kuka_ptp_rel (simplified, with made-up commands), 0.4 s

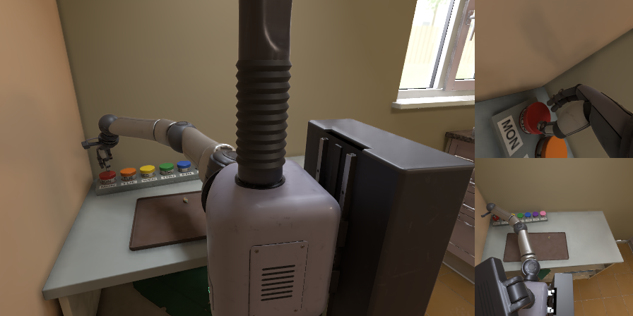R joints 105 75 73 46 -105 -58 33, 476 -665 86, 0 0 -100, 55 -84 0, 29, tips 13 16 105, 20 59 106, 5 57 106, -9 33 56. Torso joints 725. Base. Camera 134 319 461, -15 -93 -35, -99 16 0

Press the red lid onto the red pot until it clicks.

PTP_REL {A1 -0.70, A2 -0.51, A3 -0.13, A4 -1.02, A5 1.04, A6 0.20, A7 -0.58}
GRIP(11.6)
SET_thumb({thumb_x -0.1, thumb_y 6.7, thumb_z 0.1})
SET_index({index_x 0.0, index_y -8.4, index_z 0.1})
SET_middle({middle_x 0.0, middle_y -7.3, middle_z 0.1})
